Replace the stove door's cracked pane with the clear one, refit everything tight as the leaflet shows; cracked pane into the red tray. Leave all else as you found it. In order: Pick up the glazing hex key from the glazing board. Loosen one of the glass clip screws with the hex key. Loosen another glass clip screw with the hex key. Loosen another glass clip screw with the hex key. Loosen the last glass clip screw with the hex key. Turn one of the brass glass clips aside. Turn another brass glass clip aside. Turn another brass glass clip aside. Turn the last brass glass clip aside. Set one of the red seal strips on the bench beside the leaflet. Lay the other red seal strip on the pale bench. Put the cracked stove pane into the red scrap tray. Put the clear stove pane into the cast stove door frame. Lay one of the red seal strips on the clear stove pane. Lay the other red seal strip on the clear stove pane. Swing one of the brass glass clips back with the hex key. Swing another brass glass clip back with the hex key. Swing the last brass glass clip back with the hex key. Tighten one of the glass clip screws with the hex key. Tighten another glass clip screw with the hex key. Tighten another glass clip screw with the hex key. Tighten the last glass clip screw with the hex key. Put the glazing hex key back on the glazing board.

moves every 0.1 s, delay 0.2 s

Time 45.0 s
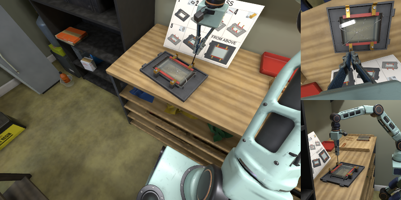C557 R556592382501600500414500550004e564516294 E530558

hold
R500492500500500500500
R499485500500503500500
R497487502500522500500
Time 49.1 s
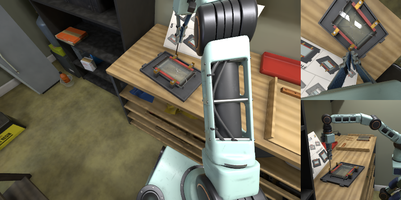C557 R537591401500600500404500473004e533531313 E530558

R500505500
hold
hold
hold
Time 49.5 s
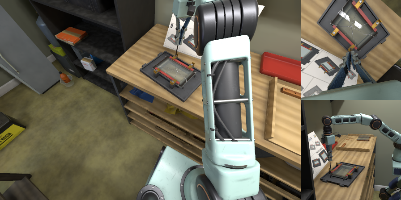C557 R537592401500600500404500472004e533531313 E530558

R500500500500492500500
R500500500500482500500
R501500500500466500500
R501500500500453500500
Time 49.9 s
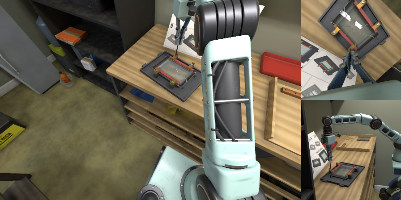C557 R537592401500600500408500460004e533531313 E530558

R501501500500447500500
R501501500500444500500
R500501501499444500500
R500501501499445500500
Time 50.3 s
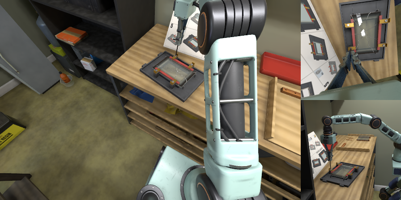C557 R537592401500600500462500408004e536531313 E530558

R500501500500444500500
R500501500500445500500
R500501500500445500500
R501501501499444501500
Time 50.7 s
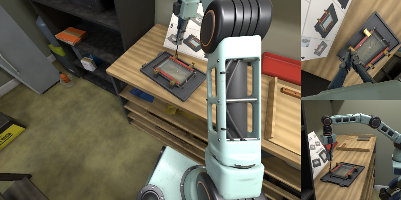C557 R537592401500600500542500409004e538531313 E530558

R501501501499445501500
R500501500500445500500
R500501500500445500500
R500501500500445500500
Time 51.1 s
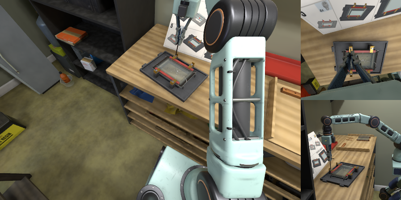C557 R537592401500600500595500470004e541531313 E530558

R500501501499445500500
R500501500500445500500
R500501500500444500500
R500501499500445500500
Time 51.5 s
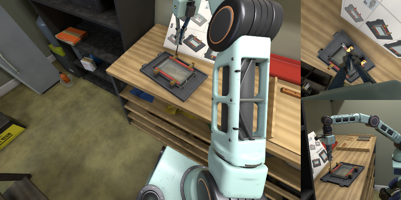C557 R537592401500600500586500550004e544531314 E530558

R500501500499445500500
R500501500499445500500
R500502500499445500500
R500502500499444500500
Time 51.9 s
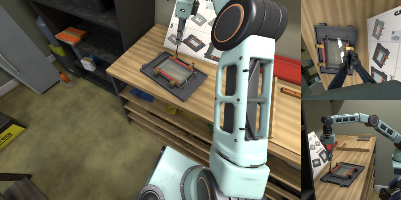C557 R536592401500600500521500598004e546532314 E530558

R501502500499444501500
R501502500499444501500
R501502500500445501500
R500502500500445500500
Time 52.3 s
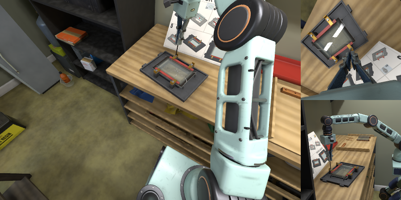C557 R536592401500600500441500581004e548533315 E530558

R500502500500445500500
R500502500500448500500
R500502500500467500500
R500502501499488500500
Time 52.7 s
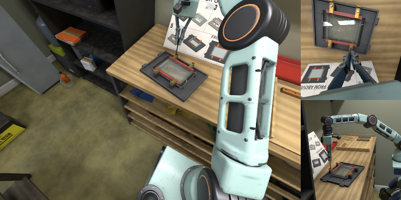C557 R536592401500600500401500514004e551533315 E530558

hold
hold
R500497500
R500494500500505500500
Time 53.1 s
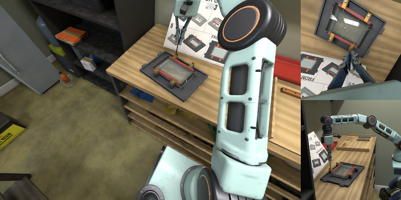C557 R536592401500600500400500503004e551534315 E530558

R500493499501524500500
R500496499501543500500
R500499501500553500500
R500500501500554500500
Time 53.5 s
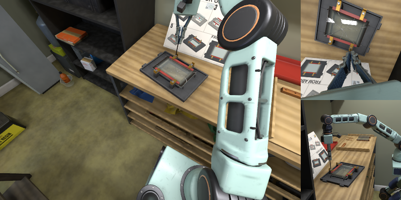C557 R537590401500600500407500536004e550533315 E530558

R499501500500554499500
R500499500500554499500
R500500501500554500500
R500500500500554500500
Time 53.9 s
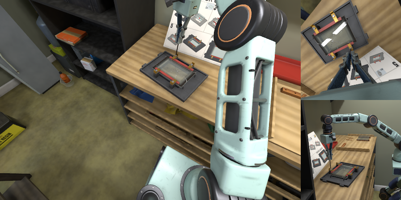C557 R537590401500600500462500592004e547533315 E530558

R500500500500554500500
R499500500500554499500
R500500500500555499500
R501499500500555500500
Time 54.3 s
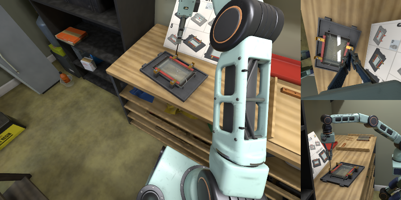C557 R536590401500600500541500591004e545533315 E530558

R501499499501554500500
R501500500500555500500
R500500500500554500500
R499501501500555499500
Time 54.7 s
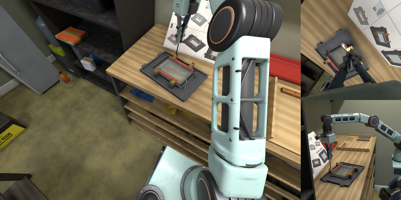C557 R537590401500600500595500533004e543532314 E530558

R500500500500554499500
R500500500500554500500
R501500500500555500500
R501500500500555500500
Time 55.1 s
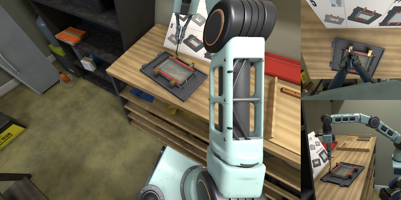C557 R537590401500600500588500453004e540532314 E530558

R499500499501554499500
R500500499501554499500
R500499500500554500500
R501500500500555500500
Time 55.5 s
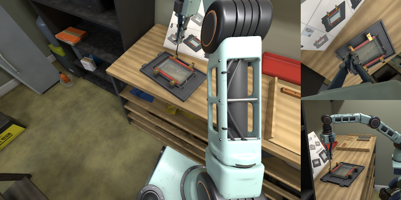C557 R537590401500600500527500404004e538531313 E530558

R501501500500555500500
R499500500500551499500
R499500500500531499500
R500500500500511500500
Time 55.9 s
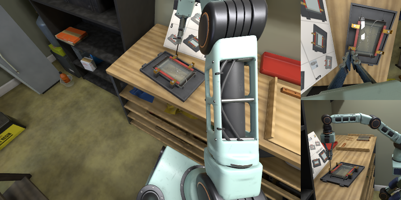C557 R537590401500600500449500414004e536532314 E530558

hold
hold
R500501501500500500500
R500502501
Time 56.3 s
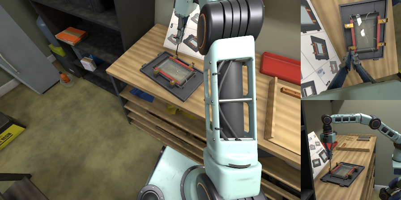C557 R537590401500600500441500419004e535532314 E530558

R500505500
R500506500500499500500
R500503500500493500500
R500502501500483500500
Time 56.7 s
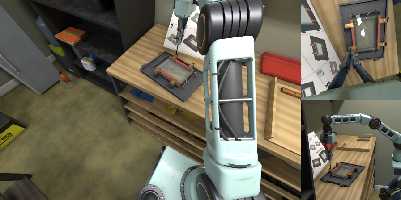C557 R537592401500600500441500419004e535532314 E530558

R500500500501468500500
R500500500501454500500
R500500500500448500500
R501500501500447501500
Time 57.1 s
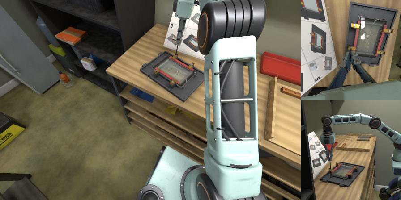C557 R537592401500600500483500402004e536531313 E530558

R501500500500447501500
R500500500500447500500
R500501501500447500500
R500501501499447500500
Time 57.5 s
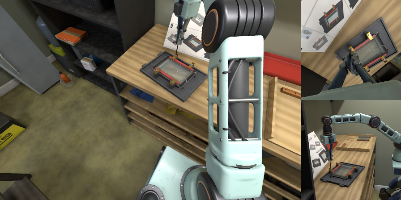C557 R537592401500600500558500419004e539531313 E530558

R500501500500447500500
R500501501500447500500
R501501501500447501500
R501501501499447501500
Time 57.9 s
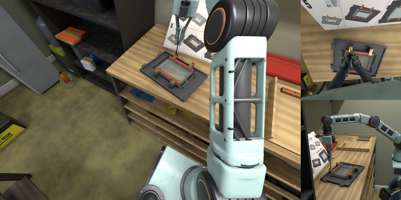C557 R537592401500600500599500484004e541531314 E530558

R500501501500447500500
R500501500501447500500
R499501500500447500500
R500501500500447500500
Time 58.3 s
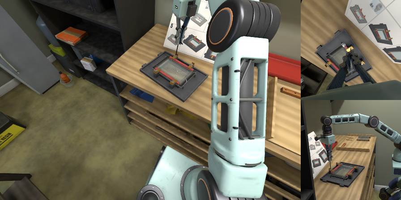C557 R537592401500600500580500559004e544532314 E530558

R500501500500448500500
R501501500500447501500
R500501500500447500500
R500501500500447500500
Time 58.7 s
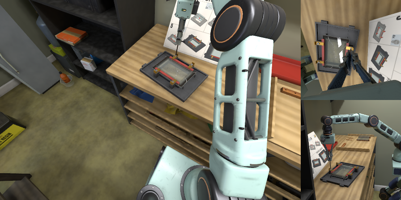C557 R537592401500600500514500599004e546532314 E530558

R500501500500447500500
R500501500500448500500
R500501500500448500500
R501501500500447500500
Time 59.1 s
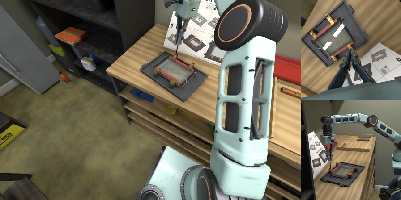C557 R536592401500600500439500579004e548533314 E530558

R501501501499447501500
R500501500500451500500
R500501500500469500500
hold
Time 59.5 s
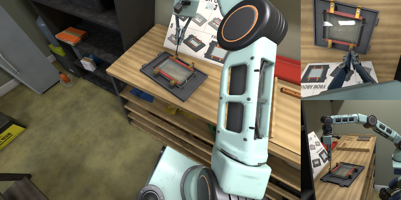C557 R536592401500600500401500514004e550534315 E530558

hold
hold
R500497501
R500493501500504500500
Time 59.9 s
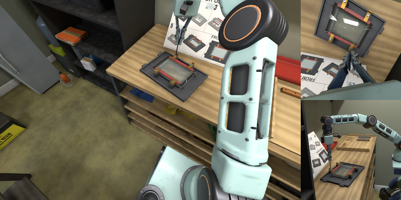C557 R537592401500600500400500504004e551534315 E530558

R500493500501522500500
R499496499501541499500
R499499500500549499500
R500500501500550500500
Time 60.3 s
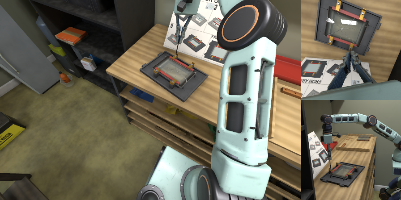C557 R537590401500600500407500536004e549533315 E530558

R500501501500551500500
R500500500500552500500
R500500500500551500500
R500500500500552500500
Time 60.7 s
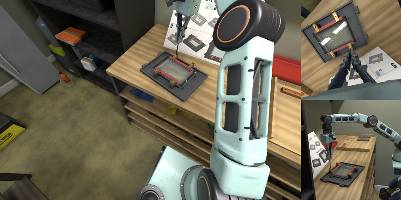C557 R537590401500600500457500590004e547533315 E530558

R500500500500551500500
R499500500500551499500
R500499500500551499500
R501499500500552500500
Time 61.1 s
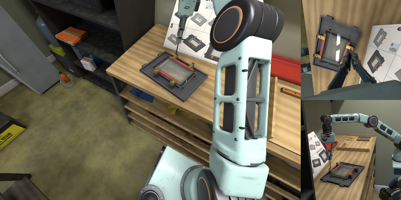C557 R536590401500600500532500595004e545533315 E530558

R501500500500552500500
R501500500500552500500
R500500500500552499500
R500500500500552499500
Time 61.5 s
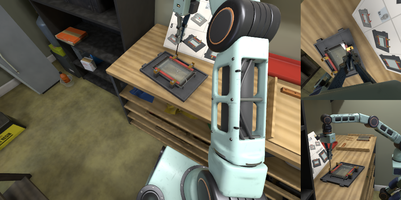C557 R537590401500600500589500545004e543533314 E530558

R500500500500551500500
R501500500501552500500
R501500499501552500500
R500500500500551500500
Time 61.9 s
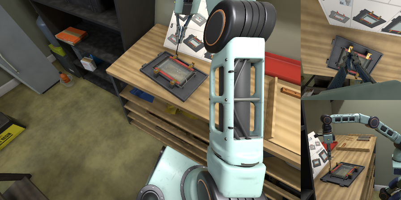C557 R537590401500600500595500469004e541532314 E530558

R500500500500552500500
R499500500500548499500
R500500500500530499500
R501500500500511500500
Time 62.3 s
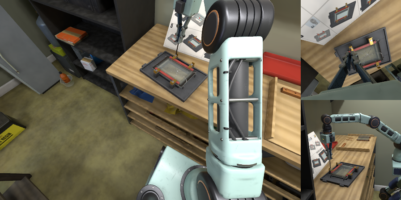C557 R537590401500600500548500412004e539532314 E530558

hold
hold
R499502500500500500500
R499503499
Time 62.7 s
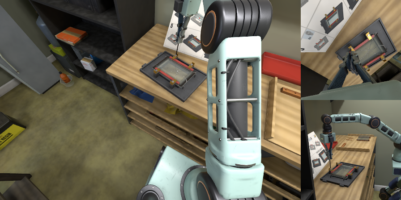C557 R537590401500600500540500408004e539532314 E530558

R499504499
R500505500500499500500e504498499
R500504500500493500500e505500500
R500501500500483500500e503500500
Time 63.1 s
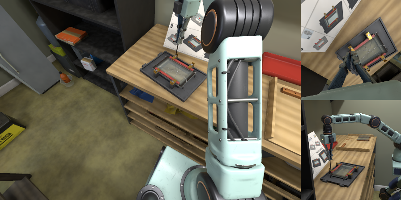C557 R537592401500600500540500408004e539531313 E530558

R500500500500467500500
R501500500500453501500
R500500501499448501500
R499500501499447500500
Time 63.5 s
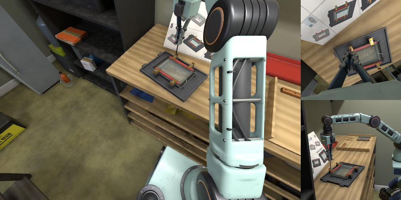C557 R537592401500600500577500436004e541531313 E530558

R499501500500446500500
R500501500500447501500
R500501500500446501500
R500501500500446501500
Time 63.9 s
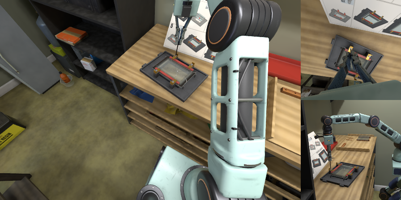C557 R537592401500600500599500511004e543532314 E530558

R499501500500446500500
R499501500499447500500
R499501500499445500500
R500501499500446501500
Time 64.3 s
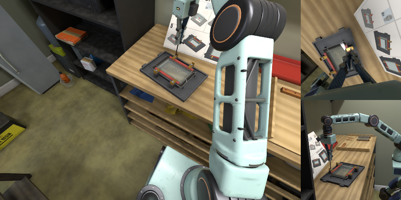C557 R536592401501600500561500580004e545532314 E530558

R500501499500446501500
R500501500499446501500
R500501500499446501500
R500501500499446501500
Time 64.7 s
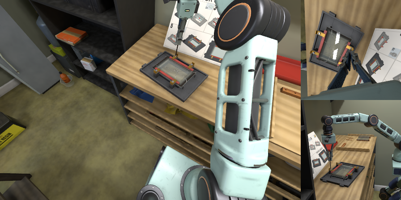C557 R536592401500600500484500599004e548532314 E530558

R500501499500445501500
R500501499500449501500
R499501500499469500500
R499501500499489500500
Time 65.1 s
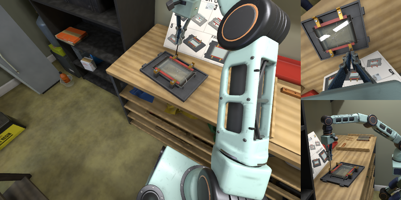C557 R536592401500600501418500558004e550533314 E530558

hold
hold
R500493500
R499486499499504500500
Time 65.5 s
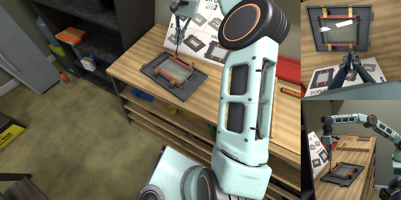C557 R536592401500600500413500549004e550533314 E530558

R498487491500522500500
R498495483500542500500
R498498479500552500500
R498499480500553500500
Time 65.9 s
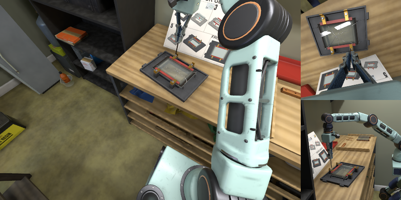C557 R536588397500600500434500575004e550529311 E530558

R497500480500553499500
R496500479500554499500
R496499479500554500500
R497499479500554500500
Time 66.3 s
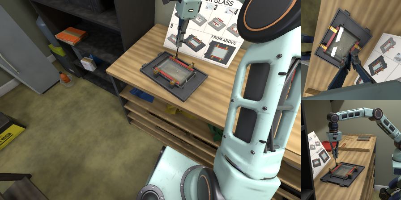C557 R534588388500600500508500600004e549518301 E530558

R497499479500554500500
R497500480499553500500
R497500480499554500500
R497500480500554500500
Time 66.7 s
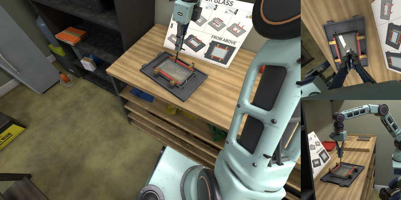C557 R533588379500600500577500563004e545511292 E530558

R496499480500553500500
R497499479499554500500
R497500480499554499500
R496500479500554499500
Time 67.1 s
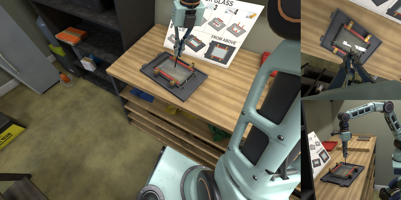C557 R531587370500600500599500488004e542506284 E530558

R496499479500554500500
R497499480500554500500
R497500481499553500500
R497500480499553500500
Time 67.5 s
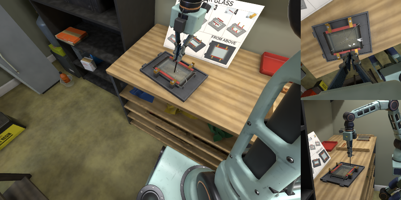C557 R529587361500600500559500420004e539502275 E530558

R497500479500553500500
R497500480500551500500
R497504488500532499500
R499508496
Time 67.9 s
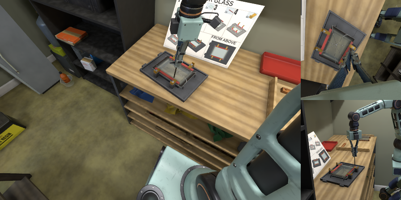C557 R528587353500600500485500401004e538499267 E530558

R500507500499501500500
hold
hold
hold
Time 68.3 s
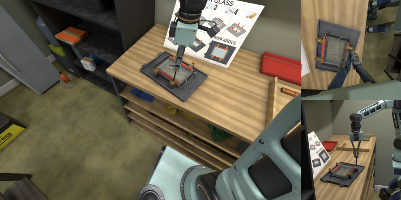C557 R528590352500600500476500403004e538499267 E530558

R500502500
R499504500
R499506500
R500506501
hold
